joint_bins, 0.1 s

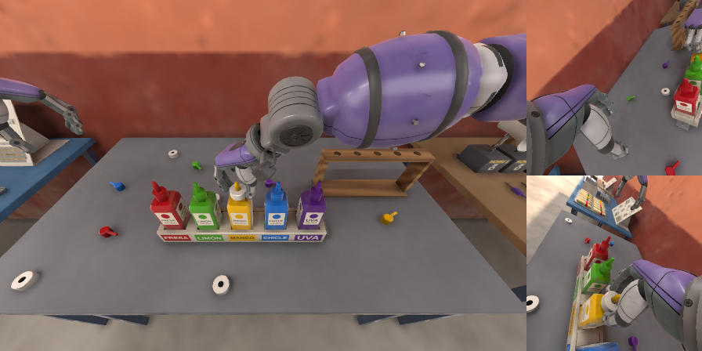R joints 135 29 -106 118 79 -44 34, 435 57 185, 1 -1 -100, 47 88 0, 43, tips 15 18 124, 24 76 126, 6 76 125, -10 40 66. L joints 116 83 -66 88 104 -77 -23, 491 436 287, 0 0 -100, -86 50 0, 65, tips 15 -7 125, 21 -86 126, 4 -87 126, -12 -86 121. Torso joints 406. Base. Head 0 45. Camera 176 0 488, 71 0 -71, 0 -100 0

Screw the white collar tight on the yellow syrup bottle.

118 128 134 116 158 124 71 117 128 128 128 128 128 128 128 128 128 128 128 128 126 128 127 128 128 130 127 172 128 128 128 128 128 128 128 128 128 128 128 128 131 128 128 128 128 128
